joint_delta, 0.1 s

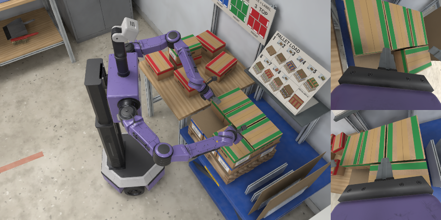R joints 94 61 79 81 116 42 -40, 680 -288 243, 59 55 -59, 56 -80 -19, 0. L joints 100 14 78 94 35 75 83, 595 -66 244, 68 -19 -71, 8 -94 33, 0. Torso joints 684. Base. Camera 213 -1191 1705, 3 60 -80, 100 -7 -2

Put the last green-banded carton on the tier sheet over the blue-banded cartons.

R545465439591401397727500 L515617486577523482450501 B500500500
